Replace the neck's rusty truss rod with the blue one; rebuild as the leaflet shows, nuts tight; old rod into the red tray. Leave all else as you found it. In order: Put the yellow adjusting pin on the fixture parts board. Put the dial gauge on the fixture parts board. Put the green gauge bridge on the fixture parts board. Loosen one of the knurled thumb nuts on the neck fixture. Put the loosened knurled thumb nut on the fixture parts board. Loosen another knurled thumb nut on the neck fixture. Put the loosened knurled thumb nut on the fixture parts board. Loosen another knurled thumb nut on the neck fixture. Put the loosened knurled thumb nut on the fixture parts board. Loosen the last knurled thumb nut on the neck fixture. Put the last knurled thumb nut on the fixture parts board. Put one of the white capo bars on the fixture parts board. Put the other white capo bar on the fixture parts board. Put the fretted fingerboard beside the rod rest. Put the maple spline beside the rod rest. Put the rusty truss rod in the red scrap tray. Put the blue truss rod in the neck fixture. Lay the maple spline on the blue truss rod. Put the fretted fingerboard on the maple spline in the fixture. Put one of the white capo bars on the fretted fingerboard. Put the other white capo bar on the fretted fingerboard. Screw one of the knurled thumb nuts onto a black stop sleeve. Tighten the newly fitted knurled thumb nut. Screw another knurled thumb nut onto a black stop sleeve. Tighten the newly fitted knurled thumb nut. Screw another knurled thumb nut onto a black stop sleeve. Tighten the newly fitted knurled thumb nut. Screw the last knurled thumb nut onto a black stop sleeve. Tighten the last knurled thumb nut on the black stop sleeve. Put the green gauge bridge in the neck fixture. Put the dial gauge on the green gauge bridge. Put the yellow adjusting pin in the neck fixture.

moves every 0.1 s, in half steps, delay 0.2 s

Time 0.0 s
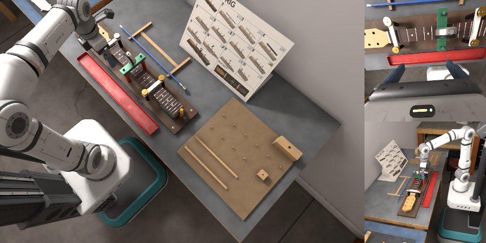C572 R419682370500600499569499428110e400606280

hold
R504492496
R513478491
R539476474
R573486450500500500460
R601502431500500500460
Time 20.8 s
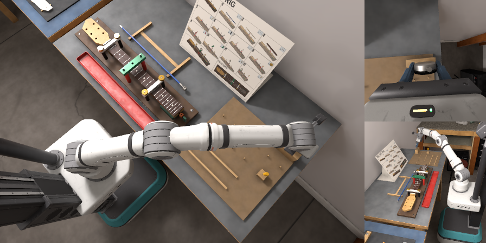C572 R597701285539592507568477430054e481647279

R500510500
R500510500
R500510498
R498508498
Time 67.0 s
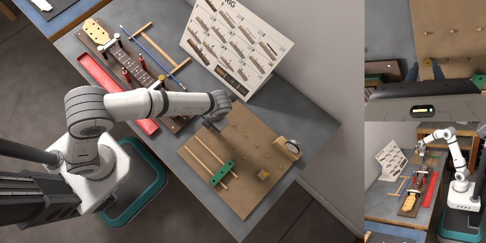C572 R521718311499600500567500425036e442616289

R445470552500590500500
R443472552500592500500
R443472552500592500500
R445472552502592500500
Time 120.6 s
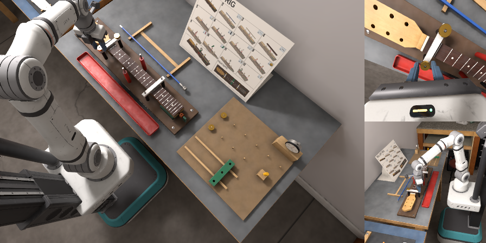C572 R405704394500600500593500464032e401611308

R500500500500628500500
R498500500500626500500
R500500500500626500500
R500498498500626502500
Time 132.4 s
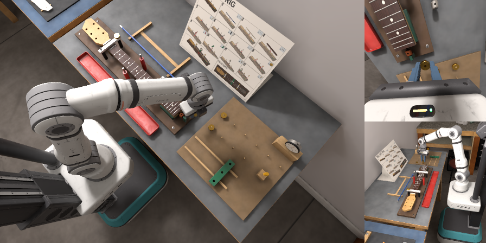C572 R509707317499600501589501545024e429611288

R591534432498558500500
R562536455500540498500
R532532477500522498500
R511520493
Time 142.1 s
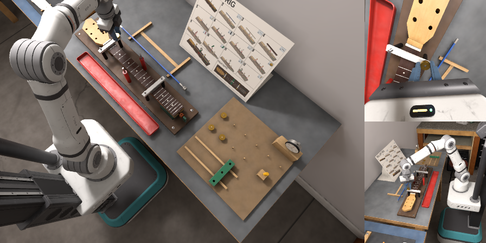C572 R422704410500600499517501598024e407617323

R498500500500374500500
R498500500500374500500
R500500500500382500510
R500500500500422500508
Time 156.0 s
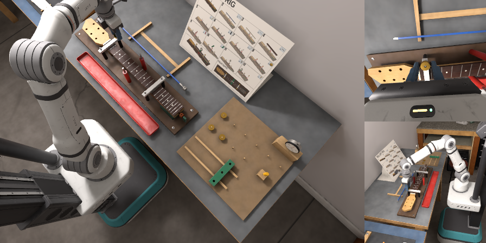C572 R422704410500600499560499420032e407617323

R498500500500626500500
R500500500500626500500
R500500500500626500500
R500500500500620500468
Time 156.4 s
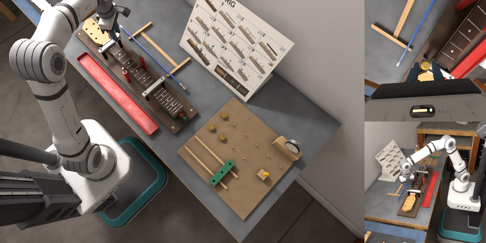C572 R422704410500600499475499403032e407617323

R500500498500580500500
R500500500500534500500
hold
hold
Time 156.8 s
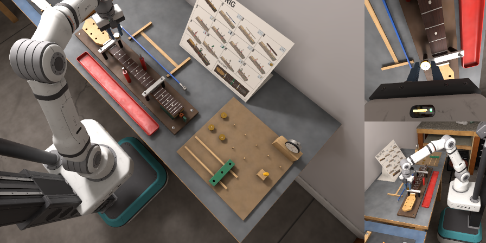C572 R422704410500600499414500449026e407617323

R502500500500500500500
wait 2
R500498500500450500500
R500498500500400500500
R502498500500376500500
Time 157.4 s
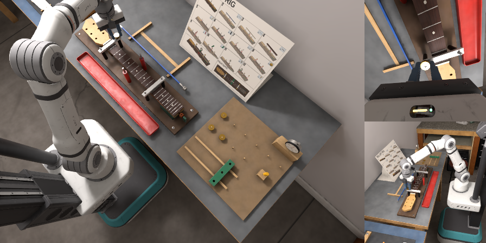C572 R422704410500600499414499450025e407617323

R502498500500374500500
R502498500500374500500
R502498500500374500500
R502498502500374500500
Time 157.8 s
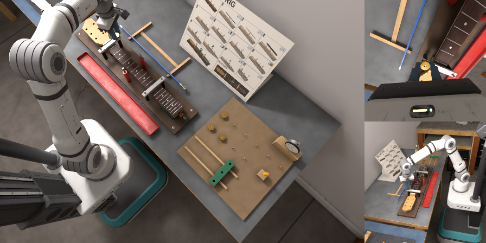C572 R422704410500600499483499402025e407617323

R502498502500372500500
R502498502500372500500
R502498502500374500500
R500498502500374500500
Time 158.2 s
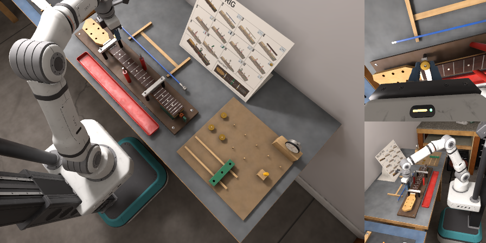C572 R422704410500600499566499425025e407617323

R500498502500374500500
R500498502500374500500
R500498502500372500500
R500498502500372500500
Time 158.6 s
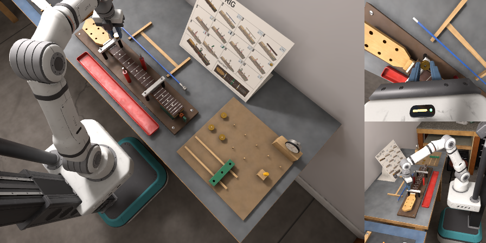C572 R422704410500600499600500505025e407617323

R500498502500374502500
R500498502500374502500
R500498502500374500500
R500498502500374500500
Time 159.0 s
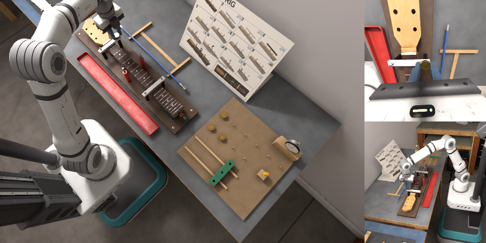C572 R422704410500600499559501581025e407617323

R500498502500374500500
R500498502500372500500
R500498500500372502500
R500498500500374500500
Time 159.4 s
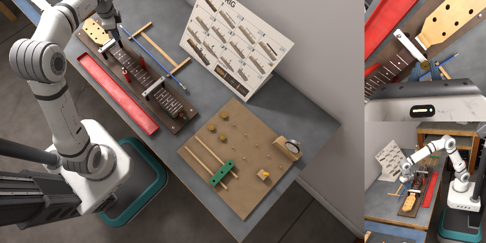C572 R422704410500600499473501596025e407617323

R500498500500382500510
R500498500500420500507
R500500500500474500500
R500500500500542500500
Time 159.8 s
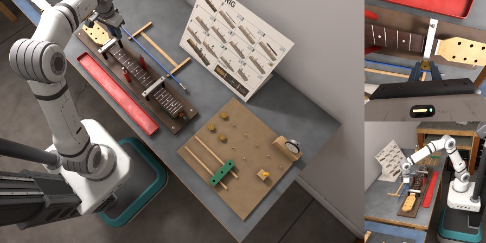C572 R422703410500600499410500544030e407617323

R500500500500594500500
R500500500500620500500
R500500500500626500500
R500500500500628500500
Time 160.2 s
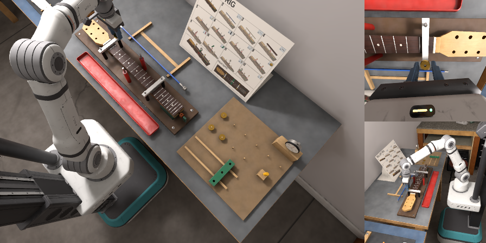C572 R422703410500600499432501573032e407617323

R500500500500628500500
R500500498500626500500
R500500498500626500500
R500498500500626500500
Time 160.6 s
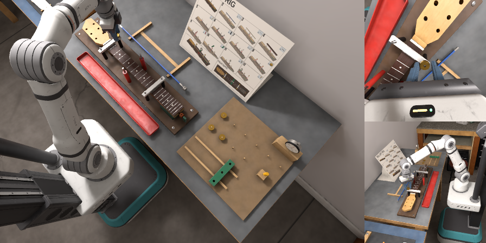C572 R422704410500600499515501599032e407617323

R500498500500626500500
R500500500500626500500
R500500500500626500500
R500500500500628500500
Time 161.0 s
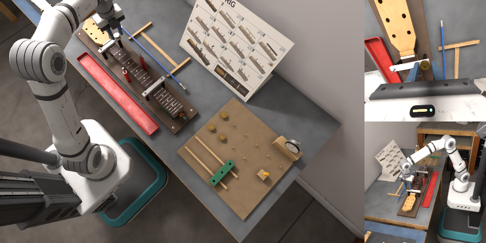C572 R422703410500600499586500551032e407617322

R500500500500628500500
R498500500500626500500
R498498500500626500500
R500498500500626502500
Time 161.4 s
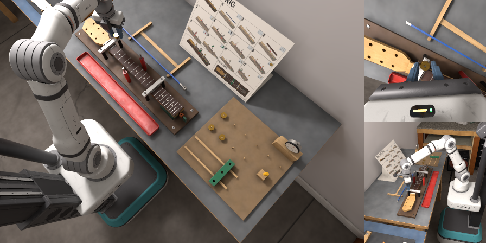C572 R422704410500600499593499464032e407617322

R502500500500626502500
R500500500500626500500
R500500500500626500500
R500500500500626500500
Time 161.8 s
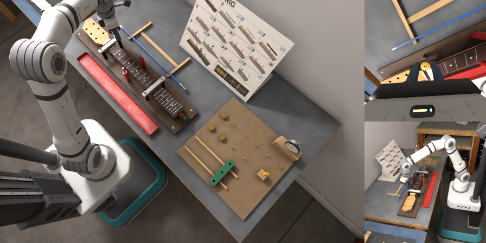C572 R422703410500600499530499405032e407617323

R500500500500628500500
R500500500500628500500
R500498498500618500468
R500498498500578500500
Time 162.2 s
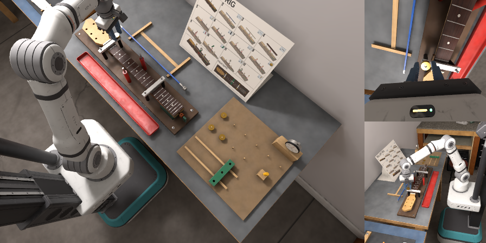C572 R422704410500600499444499417032e407617323

R500500500500526500500
R500500502500458500500
R500500502500406500500
R500500502500378500500
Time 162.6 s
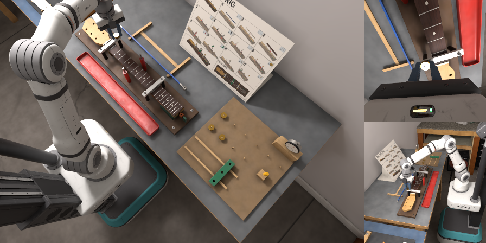C572 R422703410500600499415499447024e407617322

R500500502500372500500
R500500502502370500500
R500500502502370500500
R500500502500372500500
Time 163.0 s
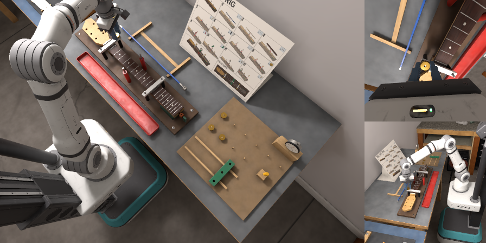C572 R422703410500600499481499402024e407617323

R500500500500372500500
R500500500500372500500
R500500500500374500500
R500500500500374500500
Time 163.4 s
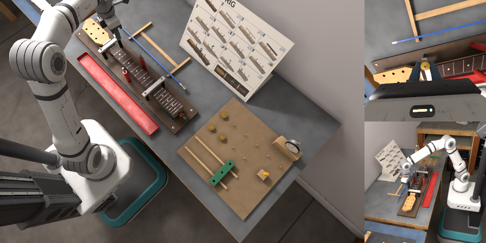C572 R422703410500600499566499425024e407617323

R500500500500374500500
R500500500500372500500
R500500500500372500500
R500500500500374500500
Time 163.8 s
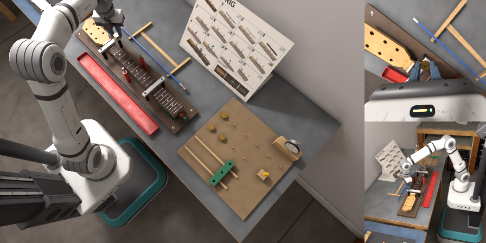C572 R422703410500600499600500505024e407617323

R500500500500374500500
R500500500500374500500
R500500500500374500500
R502500500500374500500
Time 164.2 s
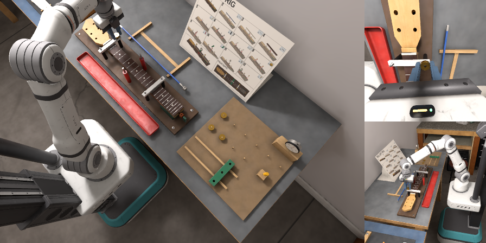C572 R422703410500600499558501581024e407617323

R500500500500372500500
R500498500500372500500
R500496500500374500500
R500494500500374500500
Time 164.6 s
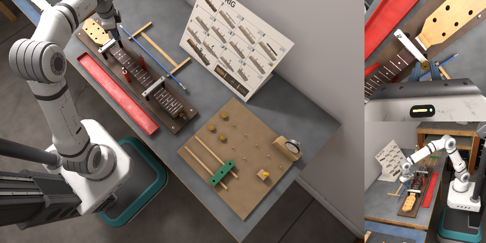C572 R422703410500600499473501596024e407617323

R500494500500382500500
R500496500500424500500
R500498500500470502500
hold
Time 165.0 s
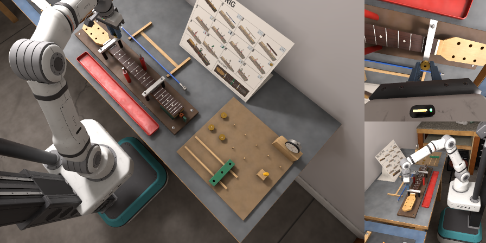C572 R422702410500600499410501544024e407617322

R500500500500500500500
hold
hold
hold
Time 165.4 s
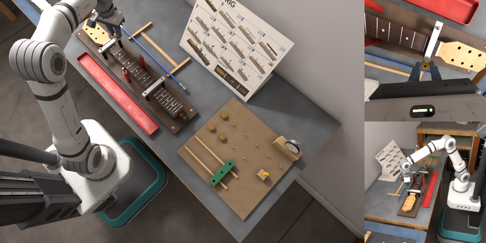C572 R422702410500600499408500539024e407617322

hold
R502484500
R506470497
R524458481502510500500
R548458461500520500500
R578466437500532500500
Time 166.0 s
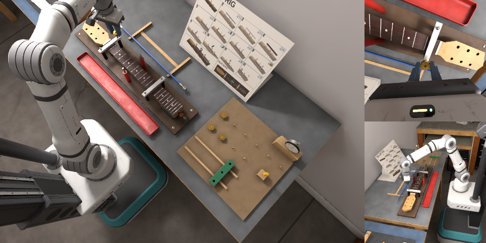C572 R423699410500600499408500539024e407617322

R597476425500538500500
R606484416500542500500
R608488414498544500500
R608494414498544498500
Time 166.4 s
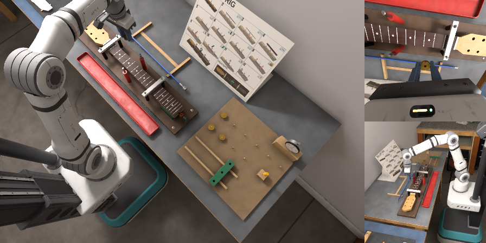C572 R439692397499600500419499559024e410613312

R608502414498544498500
R608512414500544498500
R608520416500544498500
R608524416498542498500
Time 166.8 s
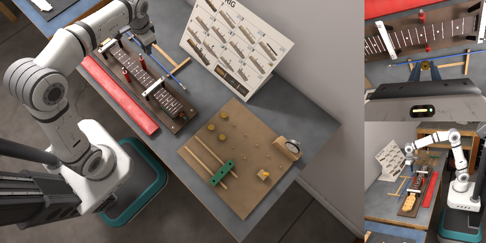C572 R461692379499600500442500581024e414610303

R606526416498542500500
R606528416500544500500
R608528416500544498500
R608528416498542498500
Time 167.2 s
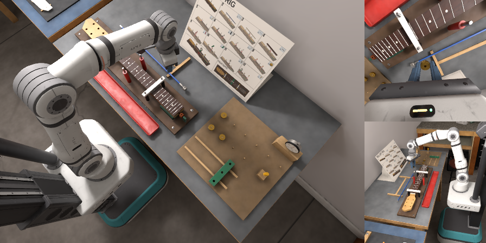C572 R483696362499600500469500595024e420610299

R608528416498542498500
R608528416498544498500
R606528416500544498500
R606528416500542500500
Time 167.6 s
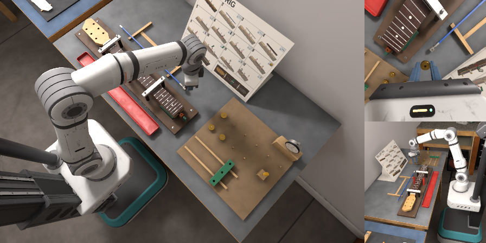C572 R504702345499600500499500600024e429613298

R608528416500542500500
R610528416498544498500
R606528418498544498500
R598532423498540498500
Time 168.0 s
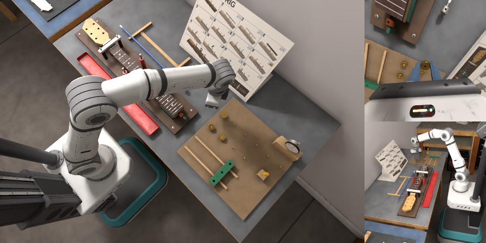C572 R526708328499600500529500596024e443618296

R587536432500534498500
R559536453500522498500
R532532477500512500500
R511518493
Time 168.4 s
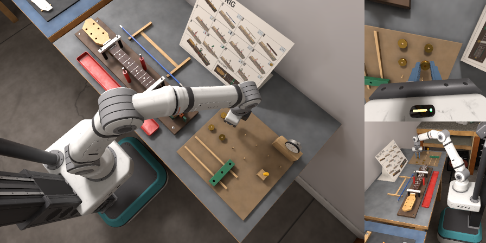C572 R545714313499600500554500584024e458626292

hold
R500500500500500498500
hold
hold
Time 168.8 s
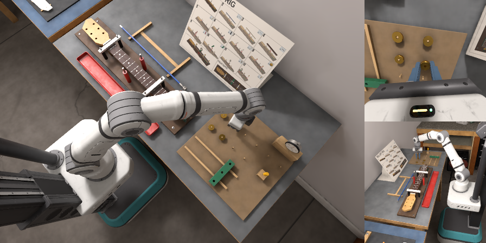C572 R547718312499600500556501583024e462629292

hold
R500504500
R500508500
R500510500
R500510500
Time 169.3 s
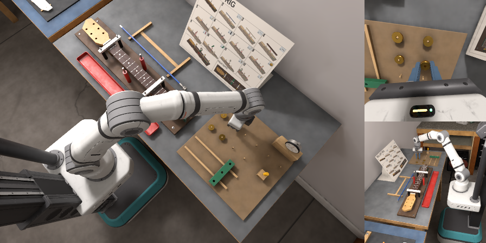C572 R547718312500600500556500583024e462629292

R500510500
R500510500
R500510500
R500510500
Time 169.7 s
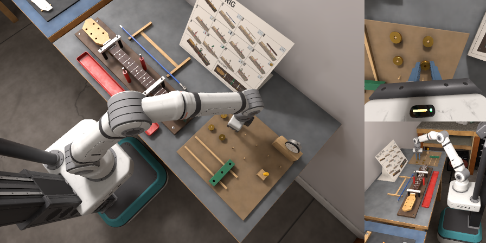C572 R547720312500600500556500583024e462629292

R500510500
R498510500
hold
R500502500
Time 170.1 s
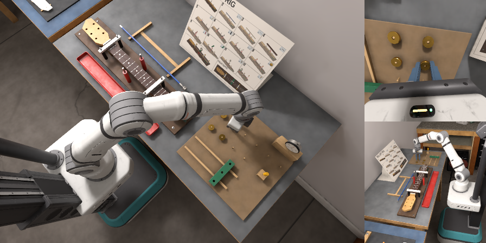C572 R547722312500600500556500583024e463630292

hold
hold
R500502500500500500512
R500500500
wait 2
